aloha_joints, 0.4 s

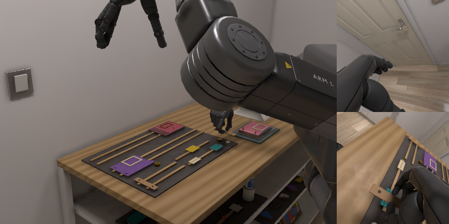R joints -38 54 44 93 100 -86 -77, 222 -523 74, -5 4 -100, 56 83 1, 8, tips 18 30 107, 18 61 109, 6 45 65, -10 42 58, -22 41 52. L joints 111 22 -61 88 74 -112 59, 466 82 531, 0 0 -100, -100 0 0, 96, tips 15 12 123, 21 -106 124, 4 -106 125, -13 -107 122, -28 -104 102. Torso joints 361. Base. Camera 331 787 646, 8 -93 -35, -100 -9 0
[1.946, 0.391, -1.062, 1.539, 1.287, -1.949, 1.030, 1.00, 0.015, 0.012, 0.123, 0.021, -0.106, 0.124, 0.004, -0.106, 0.125, -0.013, -0.107, 0.122, -0.028, -0.104, 0.102, -0.666, 0.946, 0.770, 1.621, 1.747, -1.503, -1.350, 0.08, 0.018, 0.030, 0.107, 0.018, 0.061, 0.109, 0.006, 0.045, 0.065, -0.010, 0.042, 0.058, -0.022, 0.041, 0.052, 0.361, 0.000, 0.000, 0.000]

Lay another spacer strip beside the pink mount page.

[1.946, 0.391, -1.063, 1.540, 1.287, -1.949, 1.030, 1.00, 0.015, 0.012, 0.123, 0.021, -0.106, 0.124, 0.004, -0.106, 0.125, -0.013, -0.107, 0.122, -0.028, -0.104, 0.102, -0.739, 0.944, 0.912, 1.347, 1.759, -1.670, -1.625, 0.00, 0.018, 0.032, 0.105, 0.019, 0.056, 0.106, 0.006, 0.044, 0.065, -0.011, 0.042, 0.058, -0.021, 0.041, 0.052, 0.361, 0.000, 0.000, 0.000]
